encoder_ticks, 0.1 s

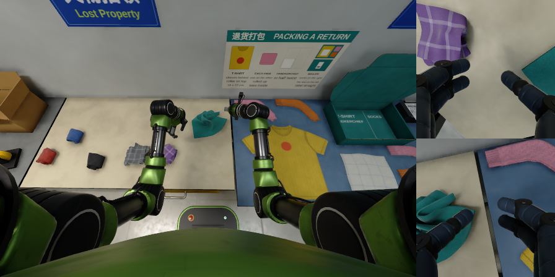R joints -3 8 99 37 -68 84, 654 -148 970, 61 -8 -79, -13 -99 0, 28, tips 0 -24 145, 12 22 146, -12 22 146. L joints -5 9 100 18 -83 146, 544 159 929, -11 10 -99, 75 -64 -15, 36, tips 0 27 145, 12 -26 146, -12 -26 146. Torso joints 708. Base. Head 0 62. Camera 98 0 1694, 47 0 -88, 0 -100 0
2018,2137,3176,2464,1276,3006,28,0,-24,145,12,22,146,-12,22,146,1991,2154,3181,2251,1109,3712,36,0,27,145,12,-26,146,-12,-26,146,708,0,0,2048,2048,2754

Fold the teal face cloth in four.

2018,2137,3174,2464,1278,3004,28,0,-24,145,12,23,146,-12,22,146,1991,2154,3178,2251,1111,3711,37,0,27,146,12,-27,147,-12,-27,147,704,0,0,2048,2050,2754
